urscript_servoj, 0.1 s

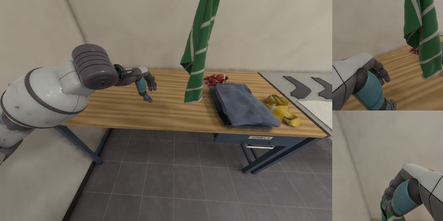R joints 125 60 -63 111 87 -31 66, 741 -101 1399, 20 89 -40, 88 2 47, 0, tips 20 48 153, 30 65 155, 6 59 154. L joints 84 52 -42 136 47 -82 69, 641 112 1024, 17 -31 -93, -98 4 -19, 50, tips 21 -23 153, 30 -93 154, 6 -95 154. Torso joints 373. Base. Head 5 45. Camera 236 7 1325, 70 6 -71, 9 -100 0
servoj([2.1851, 1.0396, -1.0980, 1.9326, 1.5159, -0.5331, 1.1592]) # right
rq_move(255) # right
set_thumb([0.020, 0.048, 0.153]) # right
set_index([0.030, 0.065, 0.155]) # right
set_middle([0.006, 0.059, 0.154]) # right
servoj([1.4681, 0.9143, -0.7371, 2.3820, 0.8215, -1.4361, 1.1999]) # left
rq_move(147) # left
set_thumb([0.021, -0.023, 0.153]) # left
set_index([0.030, -0.093, 0.154]) # left
set_middle([0.006, -0.095, 0.154]) # left
set_torso([0.373])
set_base([0.000, 0.000, 0.0000])
set_head([0.0875, 0.7854])

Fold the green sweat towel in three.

servoj([2.1786, 1.0464, -1.1122, 1.9460, 1.5067, -0.5319, 1.1701]) # right
set_thumb([0.025, 0.077, 0.141]) # right
set_index([0.028, 0.043, 0.145]) # right
set_middle([0.007, 0.052, 0.150]) # right
servoj([1.4114, 0.9377, -0.6795, 2.3585, 0.8333, -1.3265, 1.2484]) # left
rq_move(168) # left
set_thumb([0.021, -0.028, 0.153]) # left
set_index([0.030, -0.090, 0.154]) # left
set_middle([0.006, -0.093, 0.154]) # left
set_base([0.000, 0.000, 0.0001])
